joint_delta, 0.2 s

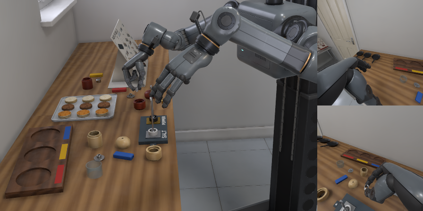R joints 33 54 -35 126 40 -79 86, 568 -118 1043, 4 42 -91, 96 -27 -9, 0, tips 17 35 123, 24 57 124, 6 45 64, -14 43 57. L joints 30 77 -4 113 73 -78 68, 599 338 1205, 14 -43 -89, -91 -41 5, 96, tips 17 13 122, 29 -106 123, 6 -107 125, -18 -107 121. Torso joints 693. Base. Camera 973 1288 1610, -30 -86 -41, -93 35 -6

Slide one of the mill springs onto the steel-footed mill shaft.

R527471476542483440549500t502508498i499492497m500500500r500499501 Lt500500500r500500500
